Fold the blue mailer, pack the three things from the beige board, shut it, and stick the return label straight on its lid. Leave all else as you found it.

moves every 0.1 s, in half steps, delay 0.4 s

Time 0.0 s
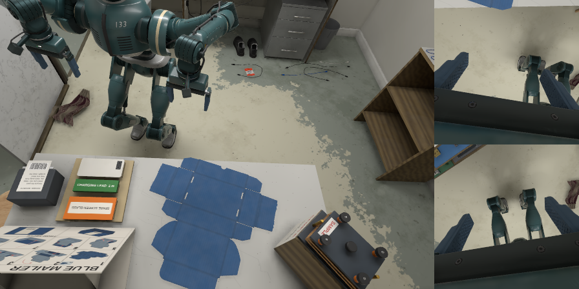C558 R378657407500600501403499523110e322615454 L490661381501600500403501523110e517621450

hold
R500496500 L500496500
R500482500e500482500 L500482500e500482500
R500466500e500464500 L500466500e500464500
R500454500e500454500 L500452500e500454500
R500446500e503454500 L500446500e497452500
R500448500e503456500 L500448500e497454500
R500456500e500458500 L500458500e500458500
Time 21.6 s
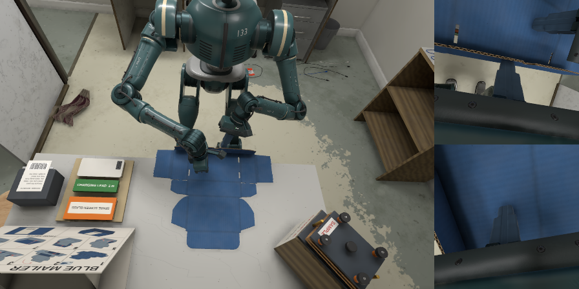C558 R510721350525597499502498400000e434670392 L525711371469589468406466498000e603697415

hold
L502536490504498496500
hold
hold
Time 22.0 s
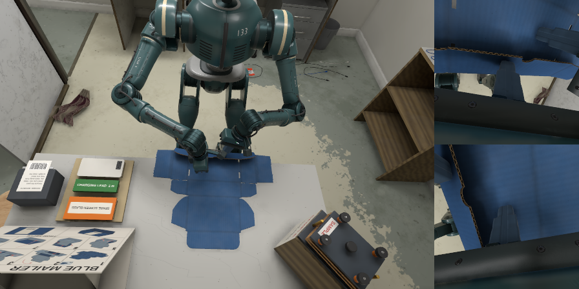C558 R510721350525597499502498400000e434670392 L525715365465593488407464499000e600695411

hold
hold
hold
hold
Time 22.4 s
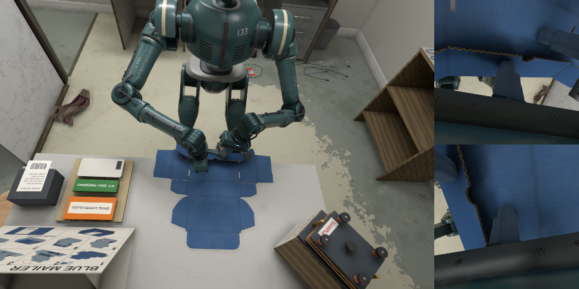C558 R510721350525597499502498400000e434670392 L525716364465593490407465499000e599695410

hold
hold
L501522499
hold
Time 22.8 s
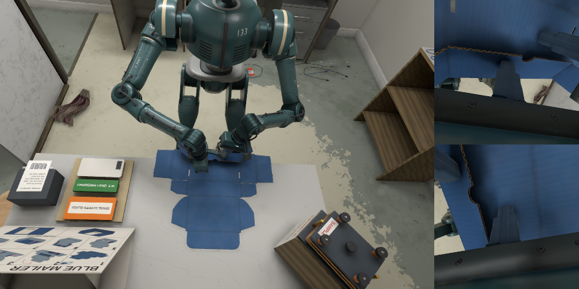C558 R510721350525597499502498400000e434670392 L525717364465593490406465499000e599695410

hold
hold
hold
hold
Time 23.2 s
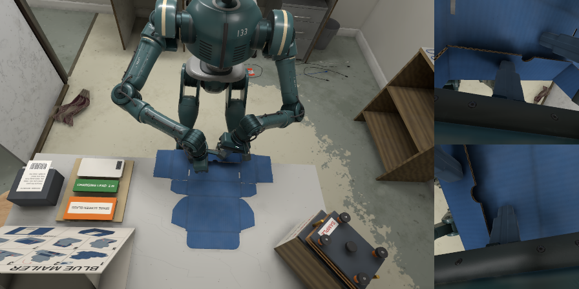C558 R510721350525597499502498400000e434670392 L525717364465593490406465498000e599695411

hold
hold
hold
hold
L501516501
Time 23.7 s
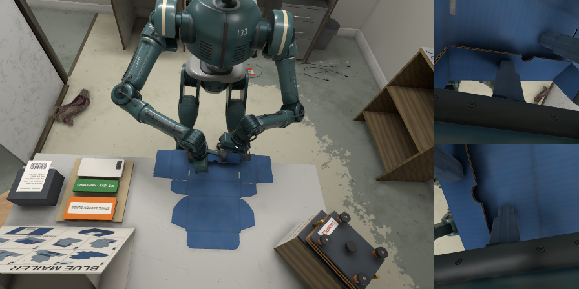C558 R510721350525597499502498400000e434670392 L525718363465593490406465498000e599695411

L501498504501500499500
L502476511499498499500
L500460533493496498500
L502454552487494498500
L515454557498484504500e537490507
L531458548512476510500e554474505
L526474528514480509500e541478503
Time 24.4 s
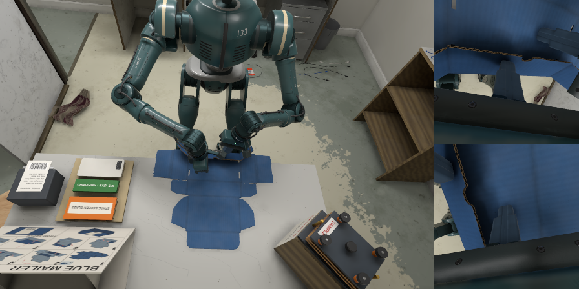C558 R510721350525597499502499400000e434670392 L525714366466593488406465498000e599695410

hold
hold
hold
hold
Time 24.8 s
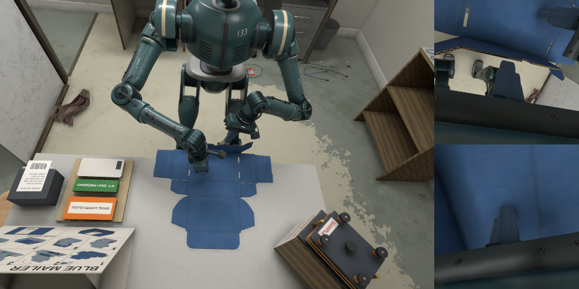C558 R510721350525597499502499400000e434670392 L529703377464592484409462487000e606692412

L501502499
R498518504503500503540 L519492496504492504540
R498498504503500503540 L554472491512474510540e549482517
R500486511501500504540 L580458483521458516540e573466525
R504484519500502508540 L586454478526452519540e568468529
